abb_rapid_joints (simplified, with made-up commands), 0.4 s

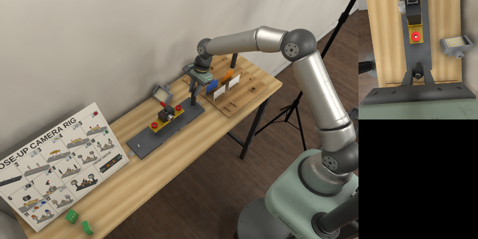R joints 10 46 19 82 2 54 -89, 645 73 119, -1 26 -97, 100 1 0, 24. Torso joints 578. Base. Camera 85 679 1060, 42 -39 -82, -67 -74 1
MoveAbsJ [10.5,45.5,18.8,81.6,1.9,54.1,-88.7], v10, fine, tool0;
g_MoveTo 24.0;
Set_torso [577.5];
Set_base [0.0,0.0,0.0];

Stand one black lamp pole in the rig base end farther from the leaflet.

MoveAbsJ [10.4,46.4,18.7,81.6,1.8,53.3,-88.8], v30, fine, tool0;
g_MoveTo 13.0;
Set_base [0.0,-0.1,0.0];
